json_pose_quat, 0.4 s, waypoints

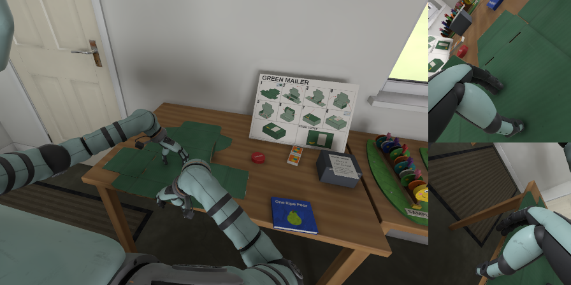R 420 -48 766, 19 -5 -98, 1 100 -5, 58, tips 13 4 105, 18 74 105, 5 75 105. L 608 27 774, 1 -1 -100, -19 98 -1, 56, tips 14 -5 104, 17 -73 105, 3 -73 105. Base. Camera 42 -263 1323, 79 19 -58, 26 -97 3
{"right": {"position": [0.420, -0.048, 0.766], "rotation": [0.097, 0.005, 0.995, -0.025], "gripper": 0.058, "thumb": [0.013, 0.004, 0.105], "index": [0.018, 0.074, 0.105], "middle": [0.005, 0.075, 0.105]}, "left": {"position": [0.608, 0.027, 0.774], "rotation": [0.002, -0.094, 0.996, -0.003], "gripper": 0.056, "thumb": [0.014, -0.005, 0.104], "index": [0.017, -0.073, 0.105], "middle": [0.003, -0.073, 0.105]}, "base": [0.000, 0.000, 0.000]}

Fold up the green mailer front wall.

{"right": {"position": [0.431, -0.048, 0.793], "rotation": [0.067, 0.005, 0.997, -0.025], "index": [0.017, 0.075, 0.105], "middle": [0.003, 0.074, 0.106]}, "left": {"position": [0.609, 0.030, 0.762], "rotation": [0.001, -0.094, 0.996, -0.001], "thumb": [0.013, -0.006, 0.104], "index": [0.018, -0.073, 0.106], "middle": [0.004, -0.074, 0.105]}}
